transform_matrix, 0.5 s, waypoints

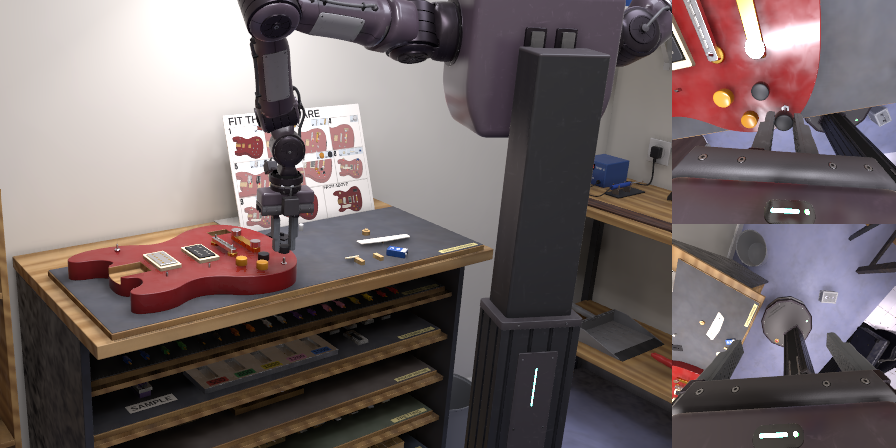R 304 -191 439, 0 1 -100, -51 -86 -1, 110. L 155 440 102, 0 0 -100, 15 -99 0, 23. Base. Camera -1466 696 714, 92 -21 -32, -20 -98 5
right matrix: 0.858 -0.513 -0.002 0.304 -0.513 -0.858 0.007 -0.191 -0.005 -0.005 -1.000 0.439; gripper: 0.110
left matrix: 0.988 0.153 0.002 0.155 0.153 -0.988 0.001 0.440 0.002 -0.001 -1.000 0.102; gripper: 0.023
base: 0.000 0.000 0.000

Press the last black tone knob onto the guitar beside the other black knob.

right matrix: 0.858 -0.514 -0.002 0.305 -0.514 -0.858 0.007 -0.191 -0.006 -0.005 -1.000 0.439
left matrix: 0.988 0.153 0.001 0.153 0.153 -0.988 0.004 0.442 0.002 -0.004 -1.000 0.097; gripper: 0.000
